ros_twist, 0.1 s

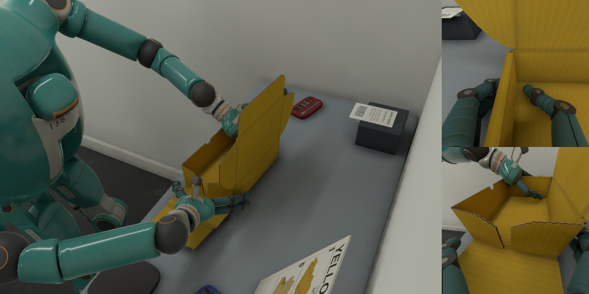R 533 -75 37, 12 90 -43, 99 -14 0, 126, tips 0 -94 133, 12 93 134, -12 92 135. L 649 109 23, 79 -27 -56, -35 -93 -5, 24, tips 0 21 145, 12 -20 146, -12 -20 146. Base. Camera 741 -689 759, -20 72 -67, 98 20 -8

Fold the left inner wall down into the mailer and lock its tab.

right_twist: {linear: {x: 0.000, y: 0.000, z: 0.000}, angular: {x: 0.00, y: 0.00, z: 0.00}}
right_gripper: {position: 0.126}
right_thumb: {thumb_x: 0.000, thumb_y: 0.000, thumb_z: 0.000}
right_index: {index_x: 0.000, index_y: 0.000, index_z: 0.000}
right_middle: {middle_x: 0.000, middle_y: 0.000, middle_z: 0.000}
left_twist: {linear: {x: 0.000, y: -0.002, z: 0.161}, angular: {x: 0.00, y: 0.00, z: 0.00}}
left_gripper: {position: 0.030}
left_thumb: {thumb_x: 0.000, thumb_y: 0.017, thumb_z: 0.000}
left_index: {index_x: 0.000, index_y: 0.000, index_z: 0.000}
left_middle: {middle_x: 0.000, middle_y: 0.000, middle_z: 0.000}
cmd_vel: {linear: {x: 0.000, y: 0.000}, angular: {z: 0.00}}
